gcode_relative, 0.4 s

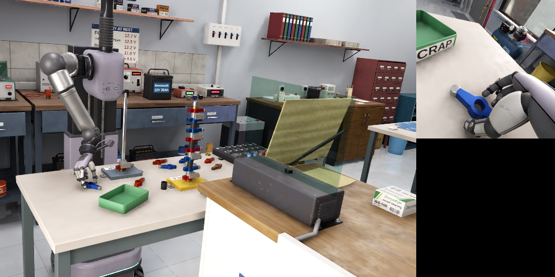R 490 -223 15, 32 19 -93, 51 -86 0, 28, tips 13 11 104, 13 67 105, 6 36 62, -8 34 55. Base. Camera 1786 -694 586, -76 59 -26, 59 80 10

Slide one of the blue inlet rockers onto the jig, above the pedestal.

G91 G1 X0.0 Y0.0 Z0.0 A0.0 B0.0 C0.0 S20.2
M100 (thumb) 0.1 6.1 0.0
M100 (index) 0.0 -7.3 0.0
